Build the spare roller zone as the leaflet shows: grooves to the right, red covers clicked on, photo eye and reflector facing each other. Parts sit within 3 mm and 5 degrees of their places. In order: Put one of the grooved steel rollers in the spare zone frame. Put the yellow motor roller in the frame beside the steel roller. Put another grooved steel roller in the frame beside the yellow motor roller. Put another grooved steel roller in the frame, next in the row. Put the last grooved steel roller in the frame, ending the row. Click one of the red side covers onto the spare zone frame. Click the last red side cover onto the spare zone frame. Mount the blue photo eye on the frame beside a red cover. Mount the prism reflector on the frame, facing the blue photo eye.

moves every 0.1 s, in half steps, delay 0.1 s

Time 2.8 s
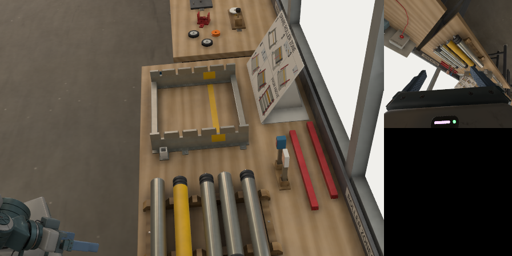C541 R419760449568566531433541561110e314698486

hold
B500500503
B500500510
B500500522
B500500533
B500500543
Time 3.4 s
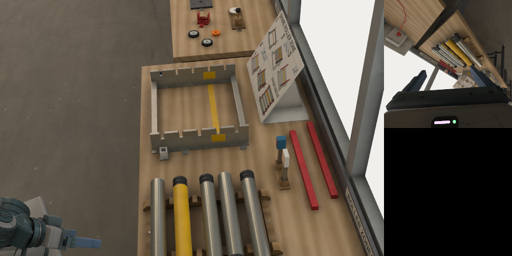C541 R420760452568566533431541559110e313698485

R501500501 B500500551
B500500559
B500500565
B500500571
R499500501 B500500575
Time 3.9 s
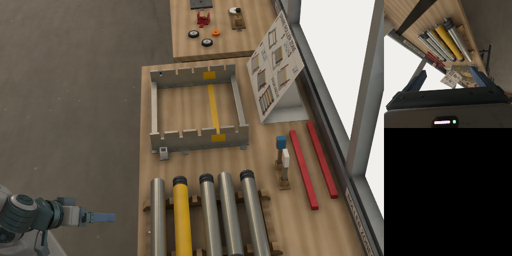C541 R425760469560566546420541544110e314698481

B500500579
B500500580
B500500580
B500500579
B500500576
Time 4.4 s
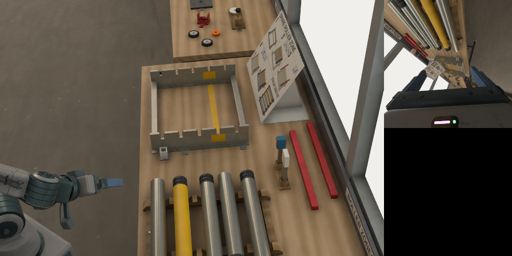C541 R425760498542566562410541517110e316698475

B500500572
B500500566
B500500560
B500500552
B500500542
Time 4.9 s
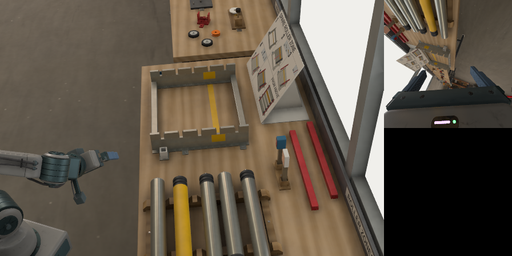C541 R418760520525566571409541494110e319698470

R501500499 B500500532
B500500523
B500500513
B502500504
B509500499
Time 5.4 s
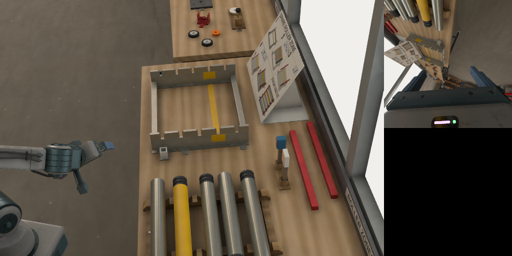C541 R415760528518566573410541485110e321698468

B519500499
B530500499
B540500500
B549500500
B555500500
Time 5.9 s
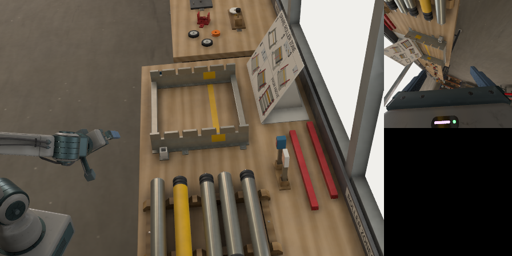C541 R418760539518566573410541485110e324698480

R501500501 B561500500
B564500500
B566500501
B567500501
B565500501
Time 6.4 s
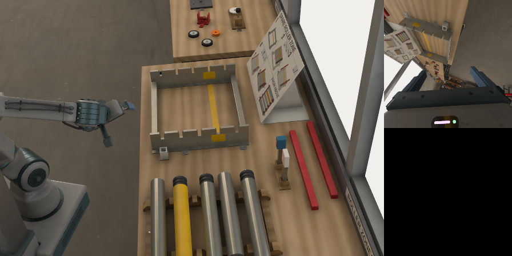C541 R428760575518566573410541485110e333698512

B562500500
B556500500
B550500500
B542500500
B533500500
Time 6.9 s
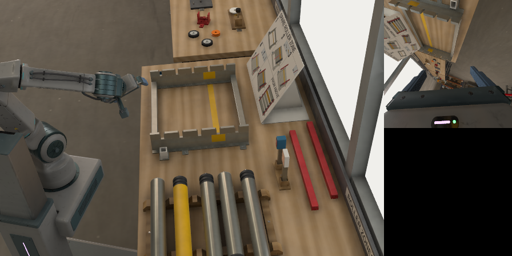C541 R435760604518566573410541485110e341698543

B522500500
B511500500
B503500498
B500500493
B499500484
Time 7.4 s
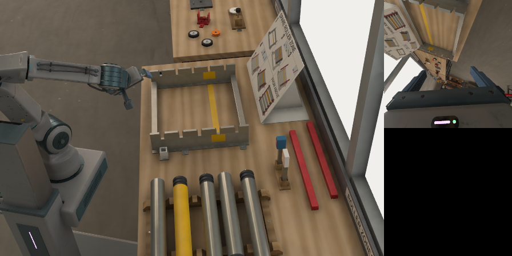C541 R438760614518566573410541485110e344698554

B500500473
B500500465
B500500458
B500500451
R501500499 B501500444
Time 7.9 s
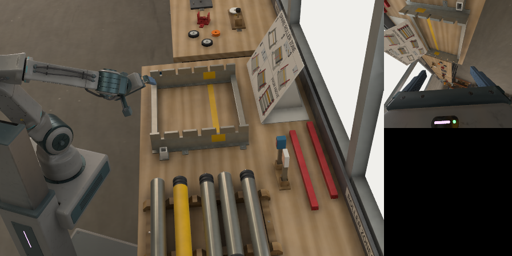C541 R443760604527566570409541496110e342698555

B500500438
B500500433
B500500428
B500500424
R500500500 B500500421
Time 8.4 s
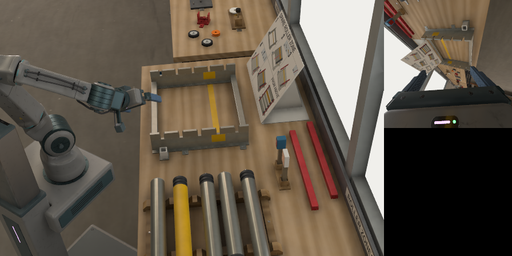C541 R449760582543566561411541519110e339698560

B500500419
B500500417
B500500417
B500500417
B500500419
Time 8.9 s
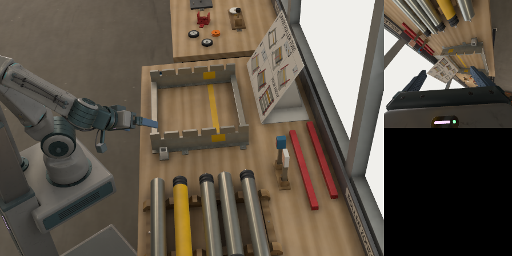C541 R448760554560566545421541545110e337698566

B500500422
B500500425
B500500429
B500500434
B500500441
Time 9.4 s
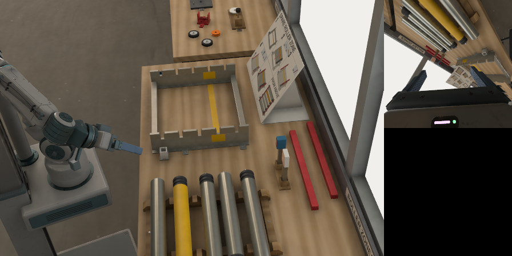C541 R439760530570566526437541566110e337698573

B500500447
B500500454
B500500462
B500500470
R501500501 B500500478
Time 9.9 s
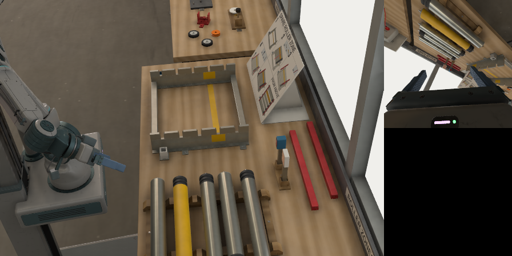C541 R431760517574566514449541575110e338698577

B500500486
hold
hold
hold
B500500500
R503504500496498502500
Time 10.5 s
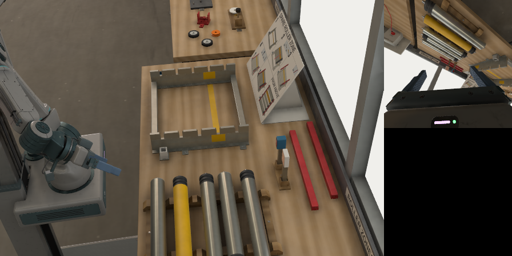C541 R429760514574566511452541578110e338698578

R510512498491496508500e520492505
R517522499484494512500e537486509
R521532497477490517500e547484507
R524542494473486521500e557482505
R528552493473482524500e568482499
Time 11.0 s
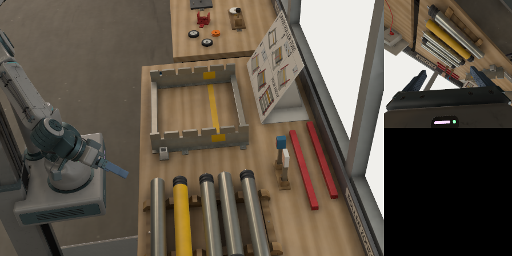C541 R433766513566575505443546568110e345696579

R529562494472476526500e575484494
R529570494470472527500e577486488
R527574494473470527500e578488479
R524578497477468525500e575492470
R523580502483466522500e569496462
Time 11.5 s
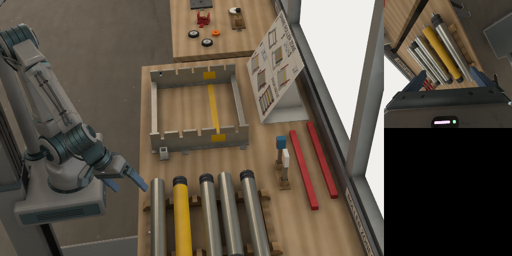C541 R441784511545589498418542538110e365692576

R520578505486466519500e561500455
R519572506488466516500
R516562509492468512500
R513552509495474509500
R510540509496478504500e522506466
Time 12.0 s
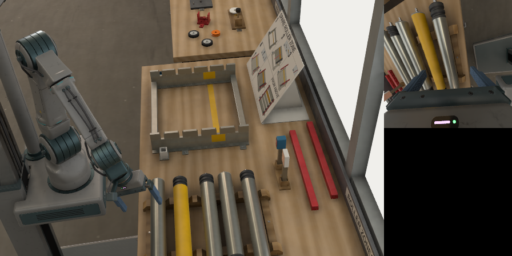C541 R446802513532595499406532508110e381692564

R509528508497484503500e511506472
R504516504499490501500
R504508504
hold
hold
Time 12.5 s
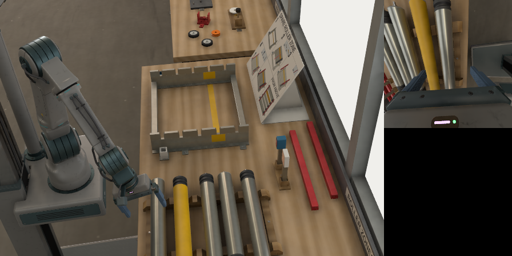C541 R448810514529596501404529495110e385693558

R501510501500500500460
R507524501500500500460
R514544499501500499460
R518558500
R518560500
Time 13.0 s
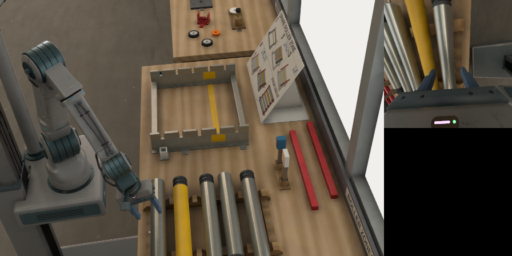C541 R450817514530596502405530495062e388694553

R517552502
R514544502
R513540501
R508532500
R508524500
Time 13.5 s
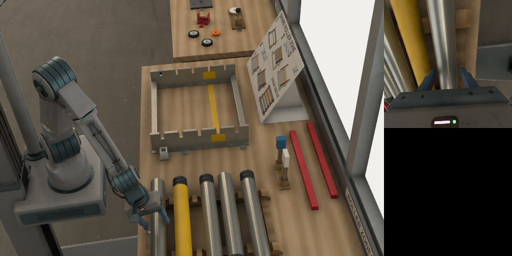C541 R454830515530596502405530495062e397699541

R504512501
hold
hold
R499500499500500500460
R500500500500500500460
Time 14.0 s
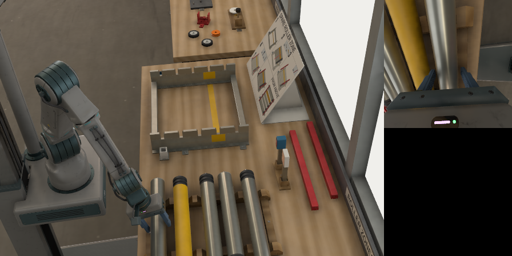C541 R455832515530595502405530495062e399701538

R499500499500500500460
R497500500500500500490
R497500500500500500490
R497500500500500500490
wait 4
R499488499
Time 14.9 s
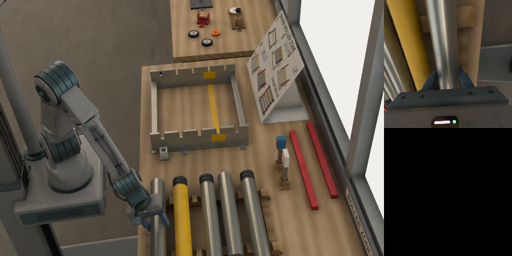C541 R455832515530595502405530495050e398701538

R499470499
R500438500
R502410507
R513404530
R527414559
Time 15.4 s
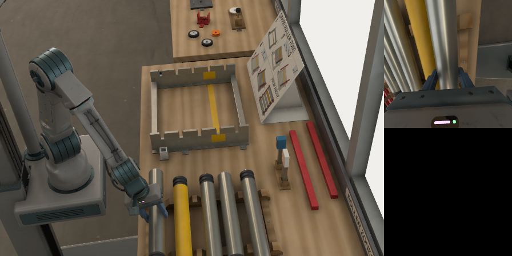C541 R455818516530595502405530495050e393696548

R539446588499500499500
R547476606
R550492612500498497500
R549492613
R546492613
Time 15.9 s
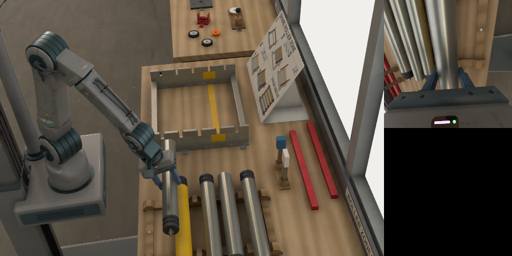C541 R466809539531595501405531495050e389693563

R549492613501500496500
R552492613
R551492615
R549492613501498499500
R549492613501498496500
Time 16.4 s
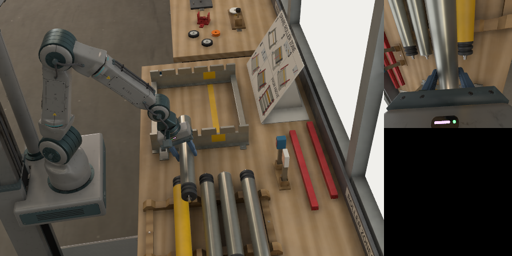C541 R480808571532595501405532495050e396694568

R549492613
R548492615
R549492613501500499500
R549492613501500496500e556524536
R549492613
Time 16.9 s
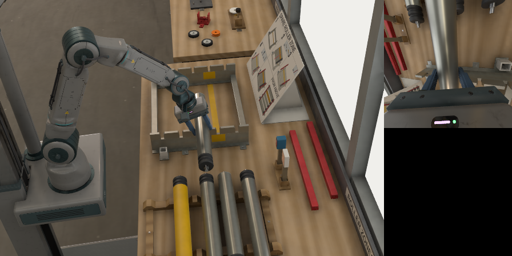C541 R495808605534594501406534495050e409698576

R549492613
R548492615503498497500
R549492613
R549490613
R549490613501500496500
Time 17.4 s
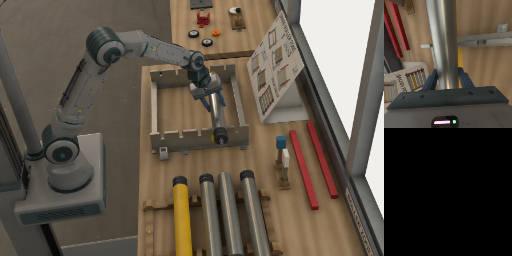C541 R509807636535594501407535495050e424707590

R549490613
R548492612
R541506595503498497500e543564554
R532520572
R519522539
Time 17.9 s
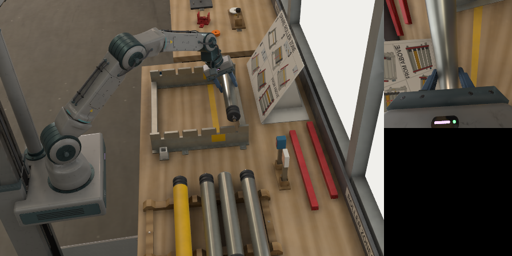C541 R521808663537593501407537496050e437724607

R508518512
R501508499
R498500496
R499496499
hold
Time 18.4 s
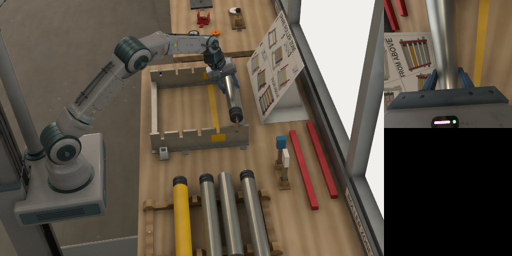C541 R523814669537593502407537496050e440729611

hold
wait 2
R499490499
hold
R497492497
hold
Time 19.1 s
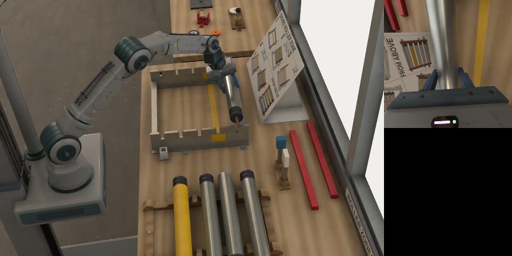C541 R524813668537593502407537496050e440729611

hold
R499502501
R497510503
R496518504
R496520504
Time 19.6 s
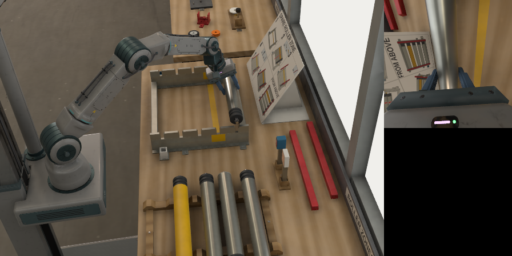C541 R523816669537593502407537496050e440730612

R496522502
R497520500
R497520497
R499520499
R499516499
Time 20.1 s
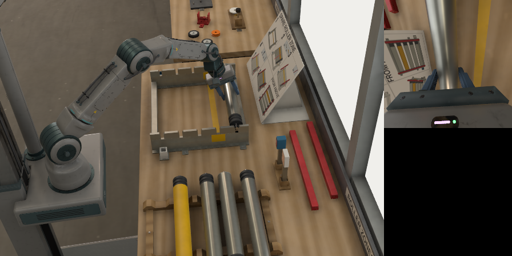C541 R523823669537593502407537496050e441733614

R497510500
R497504500
hold
hold
R500500497500500500512
hold
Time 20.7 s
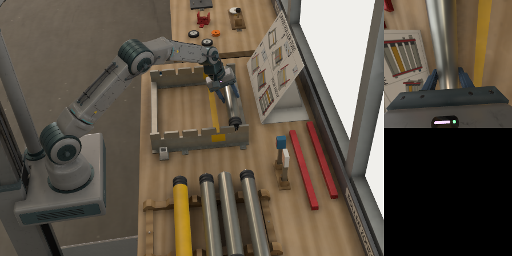C541 R523826670537593502407537496050e442734615

hold
hold
R497500500
R494488500
R489472498
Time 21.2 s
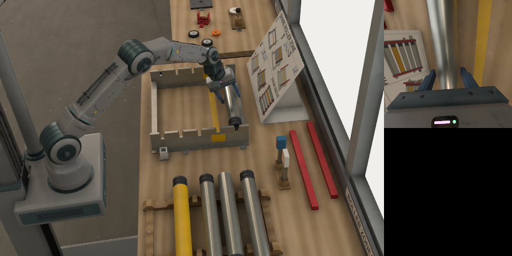C541 R523826669537593502407538496062e442734614

R477446496
R467426486e469446472
R458426454e460430451
R454444416e452424436
R456470393e453430429
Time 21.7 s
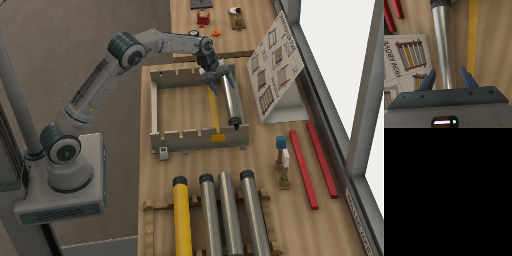C541 R516812665538593502408538496062e434722608

R459492383500500503500e458440430
R462502378e459450434
R463502376499500504500
R462502378
R463502379
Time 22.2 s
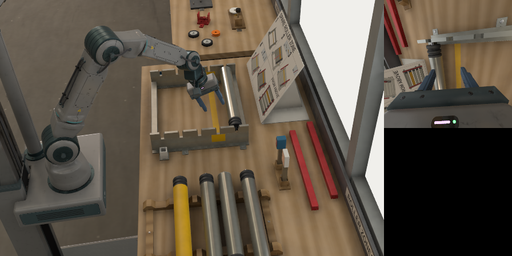C541 R505808637537593503407537495062e422706590

R462500380
R462500380500500503500
R462502378
R463502379
R462502380497500503500
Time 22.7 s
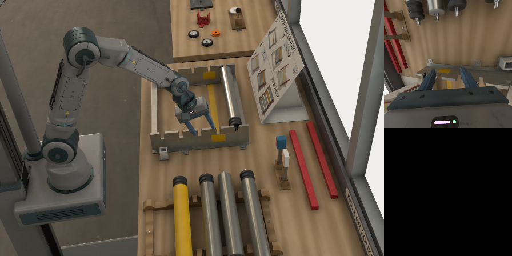C541 R494809600535594503407535495062e409698575

R462502380
R463502379500500503500
R463500379
R463500379500500503500e471494463
R462502380e477498463
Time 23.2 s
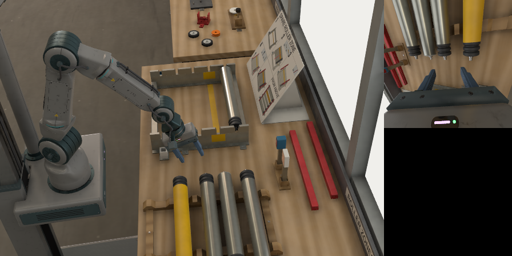C541 R483809567534594503406534495062e398694565

R463502379499500501500
R463502379499500501500
R463500379
R465504380499500501500
R471516397
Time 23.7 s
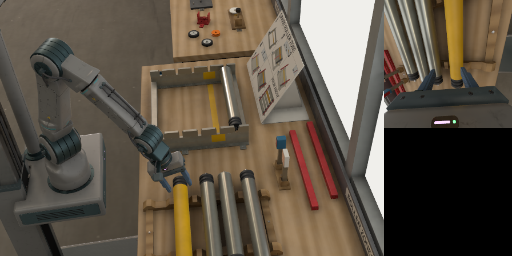C541 R473809534533594502406533495062e393694556

R484528419499500501500
R496530453
R503526484499500501500
R504516498
R504508501
